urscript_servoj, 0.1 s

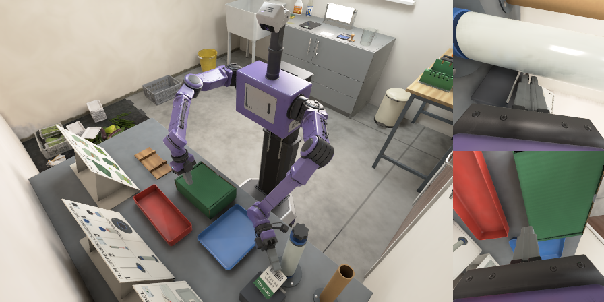R joints 103 3 65 53 -29 -84 -26, 605 34 167, -1 24 -97, -100 -4 0, 0. L joints 108 38 21 89 -119 -96 83, 596 521 105, 48 86 -19, 10 17 98, 4. Torso joints 786. Base. Camera 986 695 1066, -48 -53 -70, -73 68 -1
servoj([1.8023, 0.0443, 1.1401, 0.9242, -0.5137, -1.4606, -0.4498]) # right
rq_move(255) # right
servoj([1.8876, 0.6633, 0.3733, 1.5520, -2.0713, -1.6839, 1.4420]) # left
rq_move(243) # left
set_torso([0.786])
set_base([0.000, 0.000, 0.0000])

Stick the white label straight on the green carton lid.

servoj([1.8020, 0.0438, 1.1408, 0.9205, -0.5123, -1.4631, -0.4512]) # right
servoj([1.9695, 0.6309, 0.4104, 1.6838, -1.9339, -1.8479, 1.4921]) # left
rq_move(254) # left
set_torso([0.785])
set_base([0.000, 0.000, 0.0004])
